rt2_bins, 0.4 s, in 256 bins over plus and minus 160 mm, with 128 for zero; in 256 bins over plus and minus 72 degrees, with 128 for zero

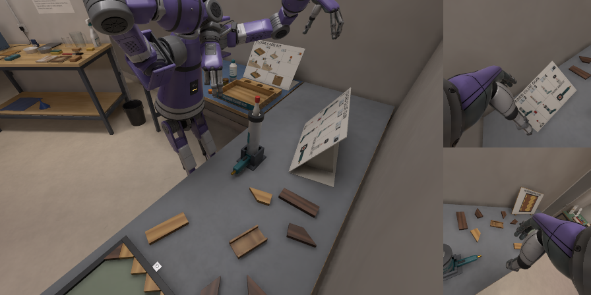R 335 -135 1234, 0 1 -100, 70 -71 0, 60, tips 15 9 125, 24 84 126, 7 84 125, -10 41 66. L 464 321 1334, 0 0 -100, -100 0 0, 96, tips 15 12 123, 21 -106 124, 4 -106 125, -13 -107 122. Base. Camera 789 -593 1546, -52 53 -67, 74 68 -3

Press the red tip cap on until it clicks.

1 128 128 128 128 128 128 96 128 128 128 128 128 128 128 128 128 128 128 128 128 128 128 128 128 128 0 128 128 128 128 128 128 128 128 128 128 128 128 128 128 128
